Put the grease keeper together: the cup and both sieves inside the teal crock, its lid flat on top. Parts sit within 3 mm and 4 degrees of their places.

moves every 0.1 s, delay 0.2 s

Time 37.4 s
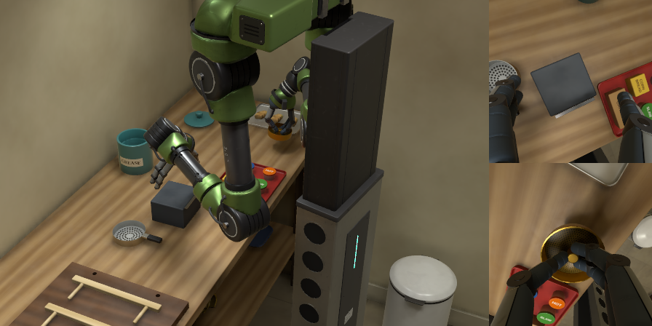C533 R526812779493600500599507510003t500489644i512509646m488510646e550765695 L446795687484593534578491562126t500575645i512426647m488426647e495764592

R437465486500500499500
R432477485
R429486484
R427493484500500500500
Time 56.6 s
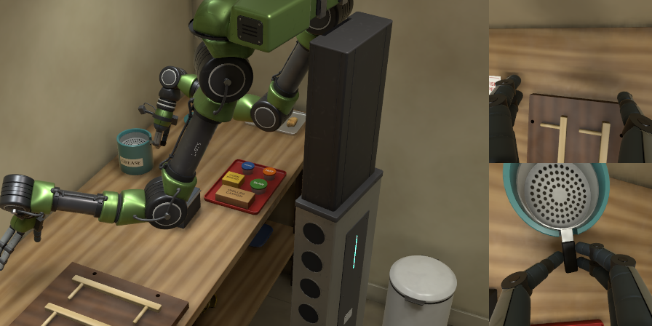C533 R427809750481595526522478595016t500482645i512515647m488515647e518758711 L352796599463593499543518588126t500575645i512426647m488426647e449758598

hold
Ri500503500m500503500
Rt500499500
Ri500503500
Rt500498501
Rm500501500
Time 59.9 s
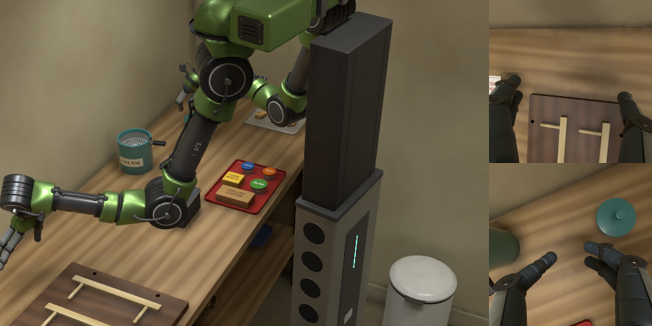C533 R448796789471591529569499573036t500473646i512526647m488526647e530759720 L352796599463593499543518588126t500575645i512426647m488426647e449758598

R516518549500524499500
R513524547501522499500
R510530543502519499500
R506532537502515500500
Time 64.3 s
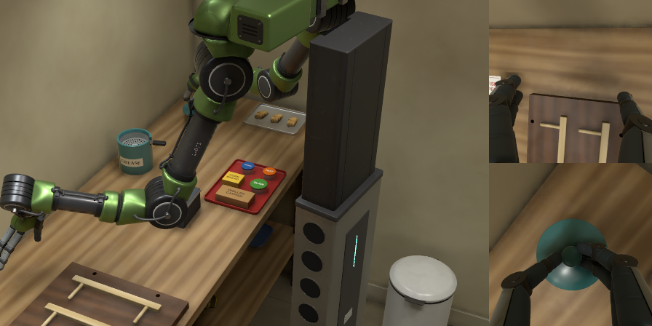C533 R454813828488591539595500531018t500482645i512517646m488518646e523749739 L352795599463593499543519588126t500575645i512426647m488426647e449758598

R476451460500488500500
R472461453500486500500
R468472448500485500500
R467481445500485500500
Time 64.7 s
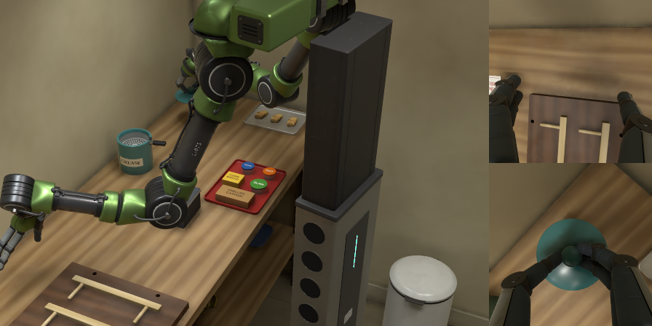C533 R448795818484591537591500540018t500482645i512517646m488518646e523752734 L352796599463593499543519588126t500575645i512426647m488426647e449758598

R466489444500485500500
R465495443500485500500
R464497443499485500500
R464498443499485500500
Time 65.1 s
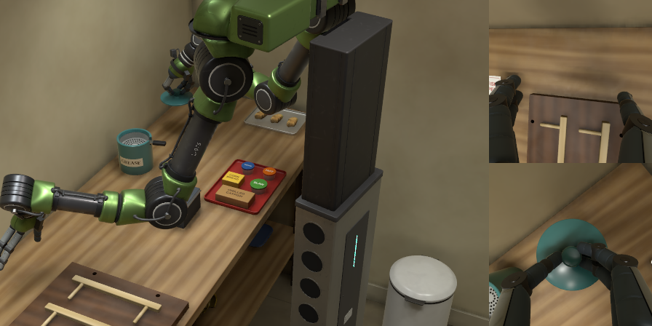C533 R437789800478591534584499555018t500482645i512517646m488518646e521754728 L352796599463593499543518588126t500575645i512426647m488426647e449758598

R465499442499485500500
R465500443500485501500
R465500442500485501500
R466501444500486501500
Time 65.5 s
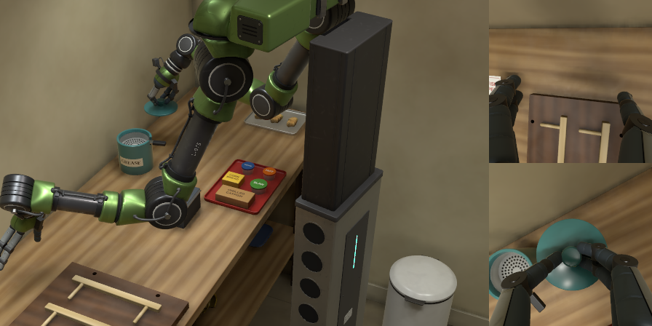C533 R424789782473591530573499568018t500482645i512517646m488518646e518755723 L352796599463593499543518588126t500575645i512426647m488426647e449758598

R467502446500488500500
R471503452500491500500
R475505460
R482506470499497501500
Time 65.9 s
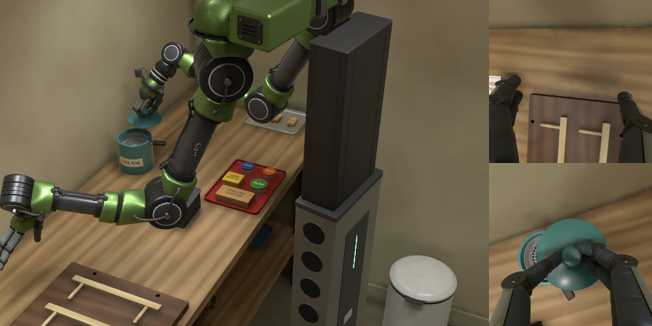C533 R413790764468591526562499578018t500482645i512517646m488518646e514755718 L352796599463593499543518588126t500575645i512426647m488426647e449758598

R489506480
R495505489
R499503495
hold
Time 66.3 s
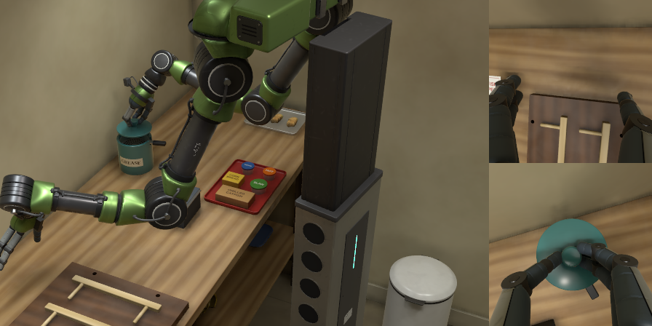C533 R407792755467591524560500580018t500482645i512517646m488518646e511754715 L352796599463593499543518588126t500575645i512426647m488426647e449758598

hold
hold
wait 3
R502498501
hold
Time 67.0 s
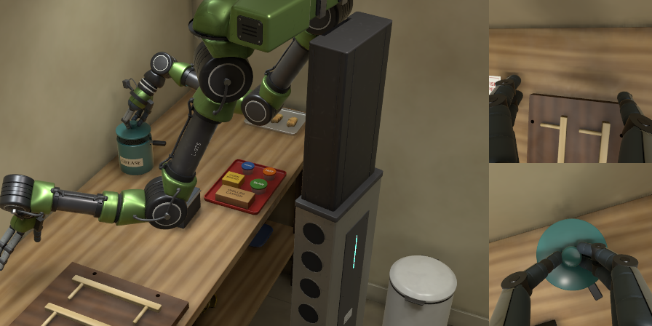C533 R406793754467591524559500580018t500482645i512517646m488518646e511754714 L352796599463593499543518588126t500575645i512426647m488426647e449758598

hold
R502502500500500499500
R502506500
R502511500500500498500
R502513500
R502513500
R502510500
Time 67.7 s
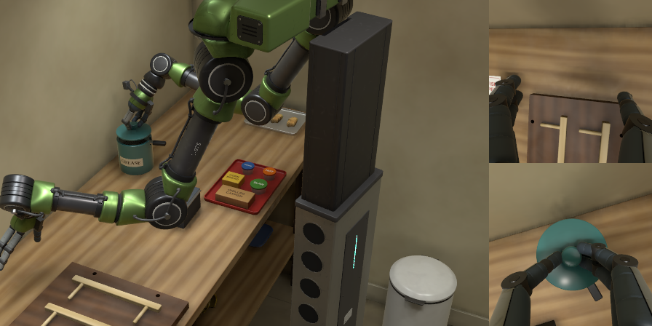C533 R406794754468592524559500580018t500482645i512517646m488518646e511754715 L352796599463593499543518588126t500575645i512426647m488426647e449758598

R502507500
hold
hold
hold
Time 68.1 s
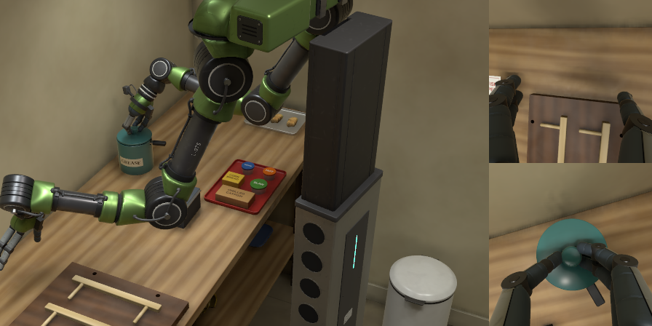C533 R406798754469592524559499580018t500482645i512517646m488518646e511754714 L352796599463593499543518588126t500575645i512426647m488426647e449758598

hold
Rt500507498i500494498m500494499
Rt500501500i500499500m500499500
Rt500498500i500501500m500501500
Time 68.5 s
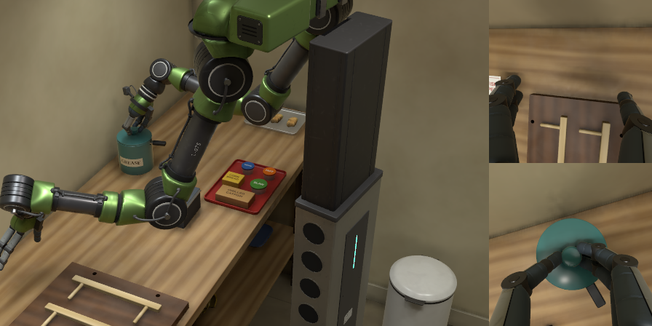C533 R406799754469592524559499580018t500482645i512517646m488518646e511754714 L352796599463593499543518588126t500575645i512426647m488426647e449758598

Rt500497500i500503500m500503500
R501499500t500497499i500504499m500504499
Rt500495500i500506500m500506500
Rm500504500
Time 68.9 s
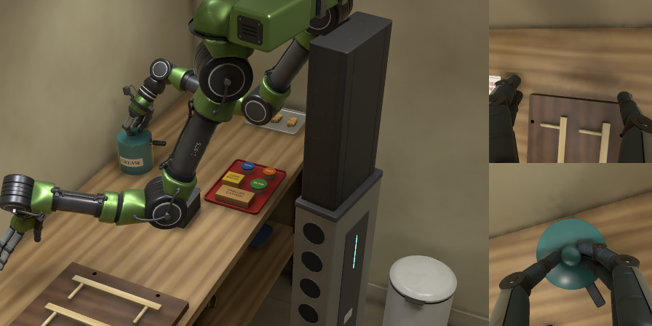C533 R406799754469592524559499580024t500479646i512519647m488520647e511754714 L352796599463593499543518588126t500575645i512426647m488426647e449758598

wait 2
Rt500499500
R503497499
R504493499
R507486497t500492500i500508500m500508500
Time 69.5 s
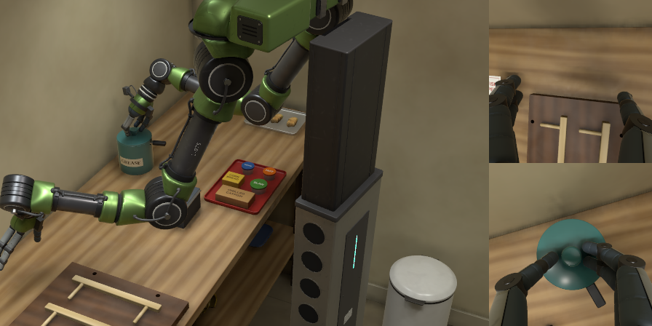C533 R406799754469592524559499580033t500475646i512524647m488524647e511754715 L352796599463593499543518588126t500575645i512426647m488426647e449758598

R510477494t500484500i500516500m500516500
R517468490499500501500t500486500
R525459486498499502500
R535458483498499503500
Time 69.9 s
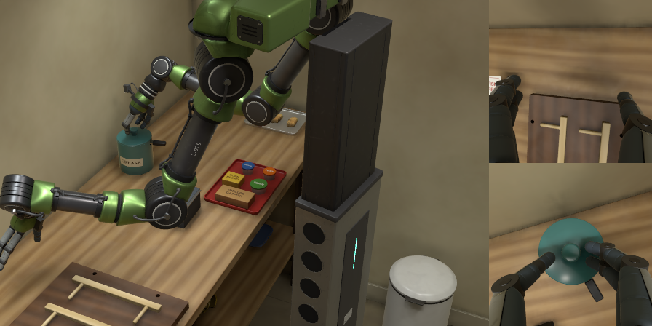C533 R407795753469592524559499580046t500467646i512531647m488531647e512755714 L352796599463593499543518588126t500575645i512426647m488426647e449758598

R546462481498499502500
R552473480
R554483481501500499500
R550492483502501498500
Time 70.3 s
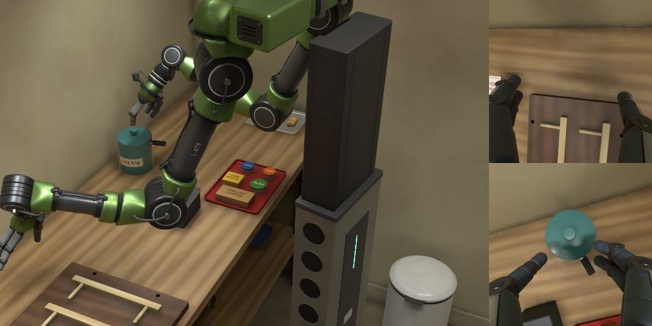C533 R417783748466591522559502581064t500459646i512540647m488540647e519758711 L352796599463593499543518588126t500575645i512426647m488426647e449758598

R543497486502501497500
R533499489
R523500493
R514500496
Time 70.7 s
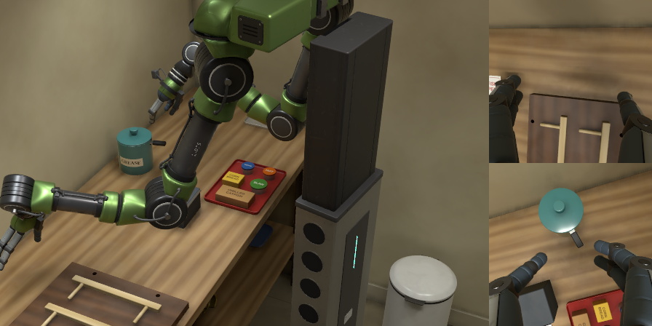C533 R433779742467591524559500581064t500459646i512540647m488540647e531763705 L352796599463593499543518588126t500575645i512426647m488426647e449758598

hold
hold
hold
R502499500
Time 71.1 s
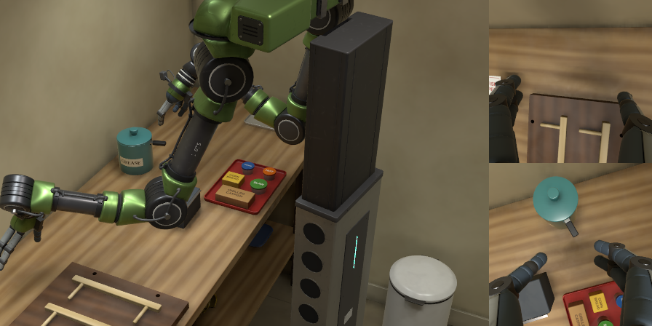C533 R438779740468592524559499581064t500459646i512540647m488540647e535764703 L352796599463593499543518588126t500575645i512426647m488426647e449758598

hold
hold
hold
hold
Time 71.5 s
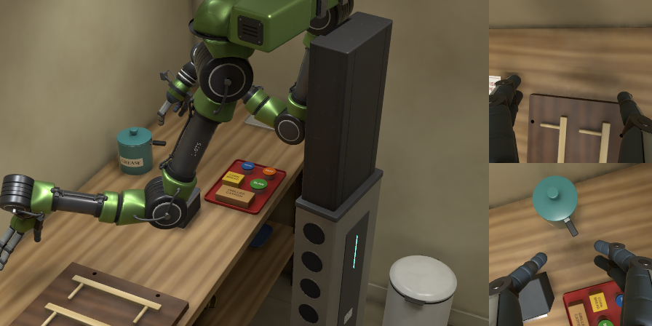C533 R438779740469592524559499581064t500459646i512540647m488540647e535764702 L352796599463593499543518588126t500575645i512426647m488426647e449758598

hold
hold
hold
hold
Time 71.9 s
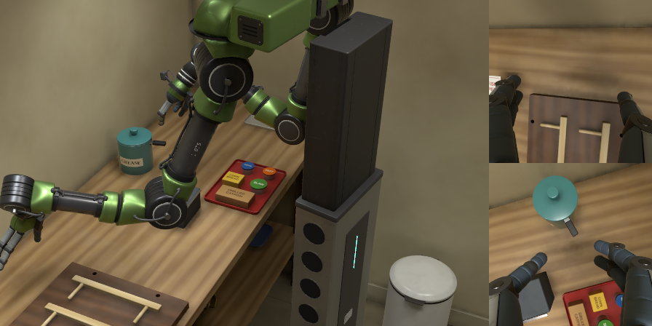C533 R438779740469592524559499581064t500459646i512540647m488540647e535764702 L352796599463593499543518588126t500575645i512426647m488426647e449758598

done
